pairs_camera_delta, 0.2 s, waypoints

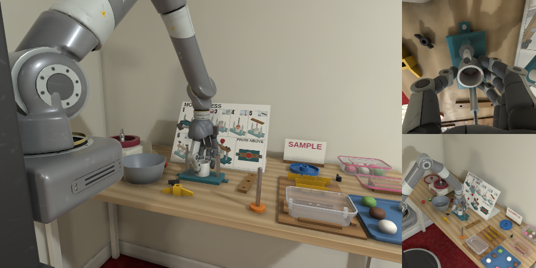R 3 113 883, 0 97 24, 48 -22 85, 49, tips 0 -35 176, 30 26 177, 0 38 179, -30 27 177. Base. Camera 355, 1 -98 -21

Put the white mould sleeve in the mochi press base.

position x=+0 y=+0 z=+0 grip=-15 thumb thumb_x=+0 thumb_y=+4 thumb_z=-1 index index_x=+0 index_y=+1 index_z=+0 middle middle_x=+0 middle_y=-7 middle_z=-1 ring ring_x=+0 ring_y=+0 ring_z=+0 | base forward=+0 left=+0 turn_left=+0.0
